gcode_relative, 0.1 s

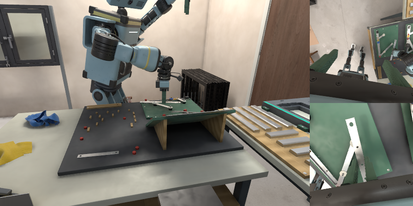R 410 -337 88, -1 0 -100, 20 -98 -1, 16. L 483 16 556, 0 0 -100, 0 -100 0, 110. Base. Camera 571 -1240 445, -21 90 -38, 97 23 0

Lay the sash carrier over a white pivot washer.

T1 G91 G1 X10.5 Y11.0 Z0.2 A-0.1 B0.0 C8.0 S0.0
